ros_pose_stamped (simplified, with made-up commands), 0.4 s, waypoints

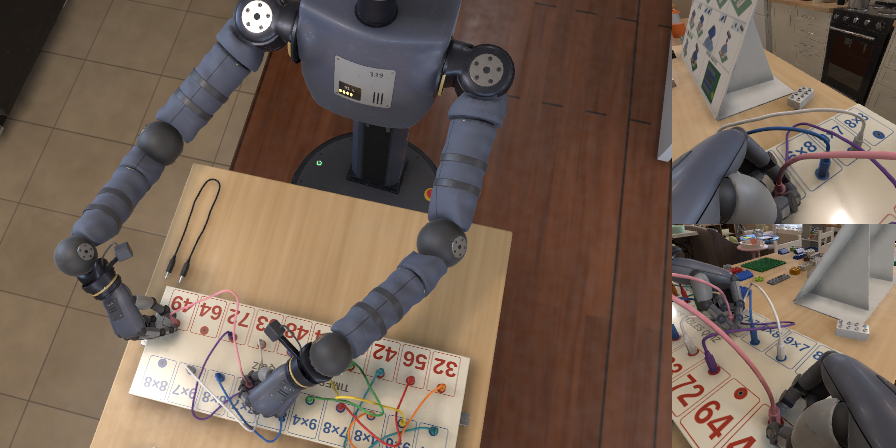R 669 -225 53, -26 53 -81, 90 44 0, 1, tips 16 36 124, 17 58 126, 7 45 62, -10 42 56, -22 42 51. L 732 -41 49, -13 -57 -81, -98 22 0, 0, tips 19 -42 122, 18 -50 124, 7 -45 66, -10 -42 57, -22 -41 52. Base. Camera 842 189 1291, -35 -13 -93, -30 95 -1
right_pose: {position: {x: 0.6690, y: -0.2247, z: 0.0526}, orientation: {x: -0.505, y: -0.806, z: -0.164, w: 0.262}}
right_gripper: {position: 0.0013}
right_thumb: {thumb_x: 0.0158, thumb_y: 0.0355, thumb_z: 0.1241}
right_index: {index_x: 0.0171, index_y: 0.0582, index_z: 0.1262}
right_middle: {middle_x: 0.0067, middle_y: 0.0453, middle_z: 0.0625}
right_ring: {ring_x: -0.0105, ring_y: 0.0422, ring_z: 0.0560}
right_little: {little_x: -0.0221, little_y: 0.0421, little_z: 0.0508}
left_pose: {position: {x: 0.7325, y: -0.0412, z: 0.0493}, orientation: {x: 0.594, y: -0.742, z: 0.193, w: 0.242}}
left_gripper: {position: 0.0000}
left_thumb: {thumb_x: 0.0186, thumb_y: -0.0422, thumb_z: 0.1223}
left_index: {index_x: 0.0181, index_y: -0.0503, index_z: 0.1236}
left_middle: {middle_x: 0.0066, middle_y: -0.0447, middle_z: 0.0656}
left_ring: {ring_x: -0.0098, ring_y: -0.0421, ring_z: 0.0574}
left_little: {little_x: -0.0217, little_y: -0.0409, little_z: 0.0525}
base: {forward: 0.0000, left: 0.0000, turn_left: 0.000}

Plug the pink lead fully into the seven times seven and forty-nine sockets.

right_pose: {position: {x: 0.6690, y: -0.2248, z: 0.0524}, orientation: {x: -0.505, y: -0.806, z: -0.163, w: 0.262}}
right_gripper: {position: 0.0095}
right_thumb: {thumb_x: 0.0155, thumb_y: 0.0296, thumb_z: 0.1241}
right_index: {index_x: 0.0151, index_y: 0.0642, index_z: 0.1251}
right_middle: {middle_x: 0.0067, middle_y: 0.0438, middle_z: 0.0655}
right_ring: {ring_x: -0.0100, ring_y: 0.0402, ring_z: 0.0585}
right_little: {little_x: -0.0216, little_y: 0.0406, little_z: 0.0538}
left_pose: {position: {x: 0.7345, y: -0.0340, z: 0.0561}, orientation: {x: 0.598, y: -0.740, z: 0.193, w: 0.241}}
left_gripper: {position: 0.0126}
left_thumb: {thumb_x: 0.0143, thumb_y: -0.0275, thumb_z: 0.1244}
left_index: {index_x: 0.0149, index_y: -0.0647, index_z: 0.1257}
left_middle: {middle_x: 0.0066, middle_y: -0.0440, middle_z: 0.0737}
left_ring: {ring_x: -0.0098, ring_y: -0.0405, ring_z: 0.0652}
left_little: {little_x: -0.0214, little_y: -0.0388, little_z: 0.0602}
